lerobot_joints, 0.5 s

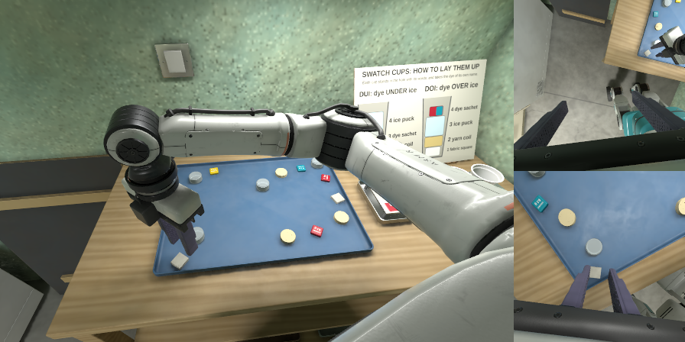R joints 77 15 -77 95 78 -101 138, 430 -21 66, 0 -1 -100, -87 -49 1, 36. L joints -8 140 42 92 -36 107 -146, 342 279 426, 0 0 -100, 0 -100 0, 128. Torso joints 377. Base. Head -28 43. Camera 143 -39 491, 65 -34 -68, -47 -88 0
{"right_j1.pos": 76.9, "right_j2.pos": 15.2, "right_j3.pos": -77.4, "right_j4.pos": 95.1, "right_j5.pos": 78.1, "right_j6.pos": -100.6, "right_j7.pos": 137.9, "right_grip.pos": 28, "left_j1.pos": -8.5, "left_j2.pos": 140.4, "left_j3.pos": 42.2, "left_j4.pos": 92.2, "left_j5.pos": -36.3, "left_j6.pos": 106.5, "left_j7.pos": -145.5, "left_grip.pos": 100, "t1.pos": 377.0, "forward.pos": 0.0, "left.pos": 0.0, "turn_left.pos": 0.0, "pan.pos": -28.0, "tilt.pos": 43.0}

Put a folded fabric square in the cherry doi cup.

{"right_j1.pos": 76.5, "right_j2.pos": 13.8, "right_j3.pos": -77.8, "right_j4.pos": 93.6, "right_j5.pos": 77.1, "right_j6.pos": -99.6, "right_j7.pos": 137.7, "right_grip.pos": 28, "left_j1.pos": -8.5, "left_j2.pos": 140.3, "left_j3.pos": 42.2, "left_j4.pos": 92.2, "left_j5.pos": -36.3, "left_j6.pos": 106.5, "left_j7.pos": -145.5, "left_grip.pos": 100, "t1.pos": 377.0, "forward.pos": 0.0, "left.pos": 0.0, "turn_left.pos": 0.0, "pan.pos": -28.0, "tilt.pos": 43.0}
